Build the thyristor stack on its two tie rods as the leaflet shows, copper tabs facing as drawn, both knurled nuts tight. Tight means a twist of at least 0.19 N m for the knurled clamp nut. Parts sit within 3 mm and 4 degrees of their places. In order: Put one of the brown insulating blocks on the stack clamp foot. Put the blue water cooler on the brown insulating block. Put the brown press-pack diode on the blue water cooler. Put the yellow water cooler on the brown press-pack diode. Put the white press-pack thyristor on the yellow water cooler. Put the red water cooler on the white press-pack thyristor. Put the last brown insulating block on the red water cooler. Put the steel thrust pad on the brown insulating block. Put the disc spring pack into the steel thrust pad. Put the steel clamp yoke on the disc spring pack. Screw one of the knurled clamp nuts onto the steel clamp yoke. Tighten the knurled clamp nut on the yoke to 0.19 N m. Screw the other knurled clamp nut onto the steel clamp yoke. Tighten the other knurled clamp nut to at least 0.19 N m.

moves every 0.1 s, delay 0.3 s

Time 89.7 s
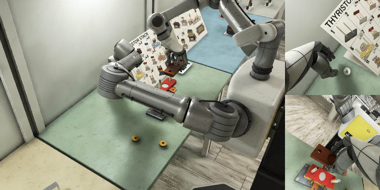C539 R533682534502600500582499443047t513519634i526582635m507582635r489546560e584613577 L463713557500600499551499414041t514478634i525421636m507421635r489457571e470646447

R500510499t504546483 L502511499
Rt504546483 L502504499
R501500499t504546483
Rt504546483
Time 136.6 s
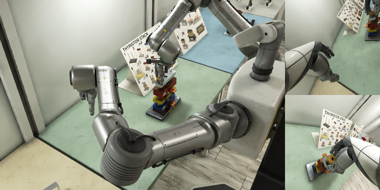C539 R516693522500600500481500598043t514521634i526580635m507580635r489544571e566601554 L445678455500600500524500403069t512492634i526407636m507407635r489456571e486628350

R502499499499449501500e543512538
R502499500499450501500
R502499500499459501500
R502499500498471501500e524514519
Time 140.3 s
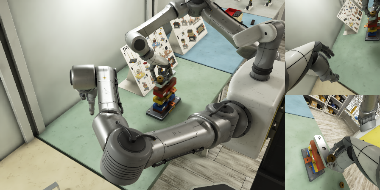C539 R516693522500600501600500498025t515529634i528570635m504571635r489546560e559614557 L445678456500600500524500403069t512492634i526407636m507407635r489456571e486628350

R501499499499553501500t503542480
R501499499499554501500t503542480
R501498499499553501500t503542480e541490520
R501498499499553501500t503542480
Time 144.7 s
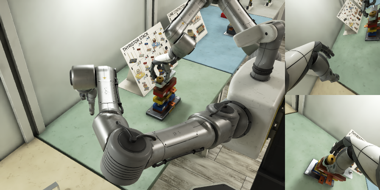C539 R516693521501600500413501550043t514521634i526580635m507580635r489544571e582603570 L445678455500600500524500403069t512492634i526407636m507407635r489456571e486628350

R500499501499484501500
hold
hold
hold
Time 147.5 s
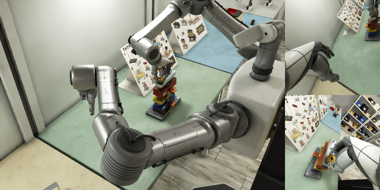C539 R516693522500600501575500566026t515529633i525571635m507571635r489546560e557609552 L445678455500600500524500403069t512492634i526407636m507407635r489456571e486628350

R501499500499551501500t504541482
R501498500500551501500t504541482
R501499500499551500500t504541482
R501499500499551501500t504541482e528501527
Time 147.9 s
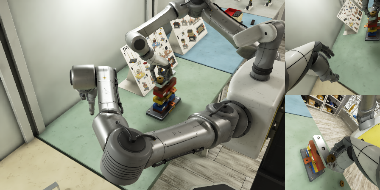C539 R516693522500600501600500494026t515529633i525571635m507571635r489546560e558615557 L445678456500600500524500403069t512492634i526407636m507407635r489456571e486628350

R501498500499551501500t504541482
R501498500499551501500t504541482
R501498500499551501500t504542481e539492522
R501498500499551502500t504541481
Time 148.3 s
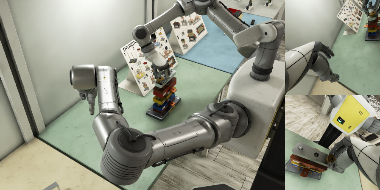C539 R516693522501600502567501426026t515529633i525571635m507571635r489546560e568616568 L445678456500600500524500403069t512492634i526407636m507407635r489456571e486628350

R501498500500551502500t504541482
R501498500500549501500t504542482
R501498500499540501500t504542482
R501498500499529502500t504542481i497478492
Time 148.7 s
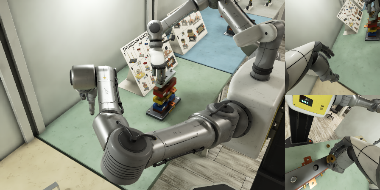C539 R516693522501600501496501400026t515529633i525571635m507571635r489546560e584612577 L445678456500600500524500403069t512492634i526407636m507407635r489456571e486628350

R501498500500515501500t504542481m499479490
R501498500500504501500t504542481
Rt504542481
Rt504542481
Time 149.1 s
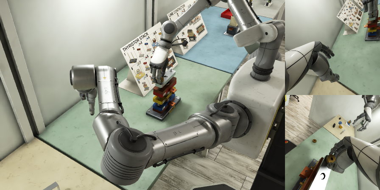C539 R516693522501600500445500417026t515528634i526571635m507571635r489546560e596605578 L445678455500600500524500403069t512492634i526407636m507407635r489456571e486628350

Rt502532488i498483494m500484493
R501498500500498500500t500512497i499494498m500494498
R501498500500497500500t500499500i500501500m500501500
R502498500500496500500
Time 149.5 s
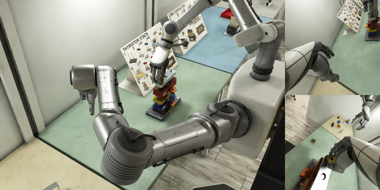C539 R516693522500600500444500417026t515528634i526571635m506570635r489546560e597604578 L445678456500600500524500403069t512492634i526407636m507407635r489456571e486628350

R502499500500493500500i500501500
R502499500500481500500t500500499m500501500e488510502
R501499500500468500500t500498500i500503500m500503500
R501500500500458500500t499494500i499507500m500507500r500499503
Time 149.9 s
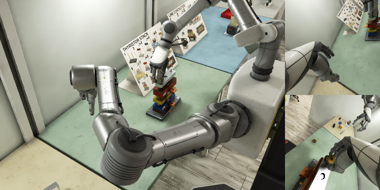C539 R516693522500600500448500414031t515526634i526573635m506572635r489546560e597605578 L445678455500600500524500403069t512492634i526407636m507407635r489456571e486628350

R501500500500451500500t499494500i499507500m500508499r500498506
R501500500500447500500t499496500m500505500r500497507
R501500500501447499500t500500501r500498507e454512478
R501500499501447499500r500500505
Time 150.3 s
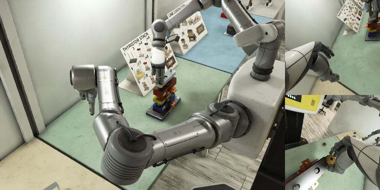C539 R516693522500600500498500400039t514522634i526577635m506577635r489545561e589611578 L445678455500600500524500403069t512492634i526407636m507407635r489456571e486628350

R502500499501447499500r500500504
R502500500501447500500t500501500m501500500e465502470
R501499500502447500500r500500501
R502499500502447500500
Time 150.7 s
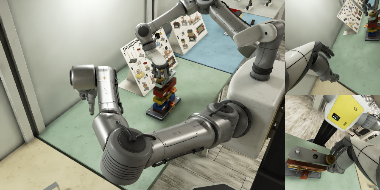C539 R516693522499600499571500430044t514521634i525580635m506581635r489543570e571616571 L445678455500600500524500403069t512492634i526407636m507407635r489456571e486628350

R502499499502448500500
R502500500502447500500e487490476
R501500500502447500500
R501499500501447500500
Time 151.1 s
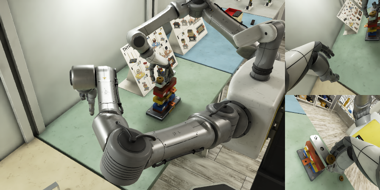C539 R516693522499600499600501502043t514521634i525580635m507581635r489543571e560616560 L445678455500600500524500403069t512492634i526407636m507407635r489456571e486628350

R502498500501447500500e504484492
R502499501501446500500
R501499500501446501500
R501499500501447501500
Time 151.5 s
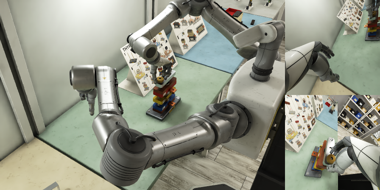C539 R516693521500600499568501573043t514521634i525580635m507581635r489543571e557611553 L445678455500600500524500403069t512492634i526407636m507407635r489456571e486628350

R502498500501447501500e523488516
R502498500500447501500
R502499500500447501500
R502500501500447501500e539504534
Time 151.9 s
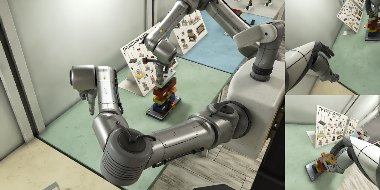C539 R516693522501600500494500600043t514521634i525580635m507581635r489543571e563605555 L445678455500600500524500403069t512492634i526407636m507407635r489456571e486628350

R502499500499447501500
R502499500499447501500
R502499501499449501500e544519534
R502499501499458501500
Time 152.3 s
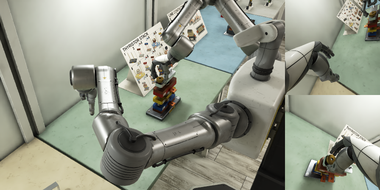C539 R516693522501600500424500565043t514521634i525580635m507581635r489543571e578603567 L445678455500600500524500403069t512492634i526407636m507407635r489456571e486628350

R501498500499470501500
R501499500498484501500
hold
hold
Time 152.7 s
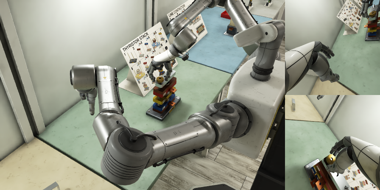C539 R516693522501600501400501502043t514521634i525580635m507581635r489543571e595610580 L445678456500600500524500403069t512492634i526407636m507407635r489456571e486628350

hold
R502500500500502500500t501504500i500497500m500496500
R501500500500503500500t501506500i500496500m500495500
R501500499500504500500i500496500m500495500
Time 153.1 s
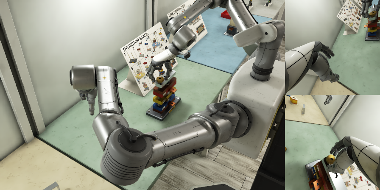C539 R516693522500600500400500493043t514521634i525580635m507581635r489543571e598613583 L445678455500600500524500403069t512492634i526407636m507407635r489456571e486628350

R502500499500504500500t501505500i500496500m500495500
R502499500500504501500t500499500i500496500m500495500
R501499500500504501500t500499500i500496500m500495500
R501499500500508500500i500496501m500499500
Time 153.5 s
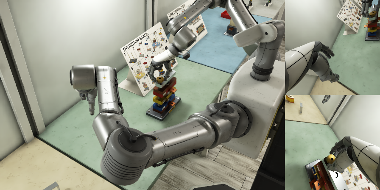C539 R516693522501600500400501498034t514526634i525576635m507576635r489543571e597612583 L445678455500600500524500403069t512492634i526407636m507407635r489456571e486628350

R502499500500513500500i500496500
R502500500500525500500t501509498i500497499m499495498e480487484
R502500500500538500500t503527492i499489496m499487495r500501498
R501499499501546499500t505541484i497481493m499479491r500500497
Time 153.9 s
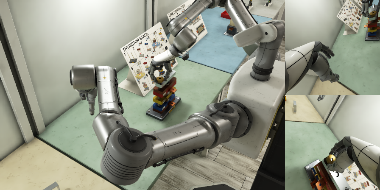C539 R516693522500600499400500509032t514524635i525573636m507573636r489543571e596611581 L445678455500600500524500403069t512492634i526407636m507407635r489456571e486628350

R501499499501550499500t505545480i497478492m499477490r500500497e454487463
R501499499501551500500t505544481i497477492r500500497
R501498499501552500500t505544480r500500497
R501499499501551499500t505544480r500500497e464503469
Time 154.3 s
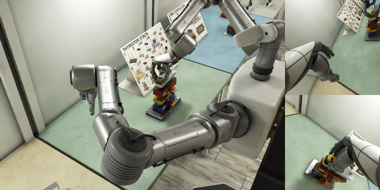C539 R516693522500600499422501562027t515528634i525571635m507571635r489544569e584605572 L445678455500600500524500403069t512492634i526407636m507407635r489456571e486628350

R501499499501551499500t505544480r500500497
R501499499501552500500t505543480r500501497
R501499500500552500500t505543480m499477489r500501497
R501499500500551499500t505543480i496477491r500501497e483511489
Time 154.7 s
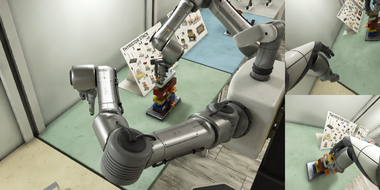C539 R516693522500600499488501599027t515528634i526571635m506571635r489544565e567604558 L445678455500600500524500403069t512492634i526407636m507407635r489456571e486628350

R501499500499551499500t505543480e488503488
R501499500499552500500t505543480r500501498
R501498500500551501500t504543481r500502499e496512506
R501499500500551500500t504542481
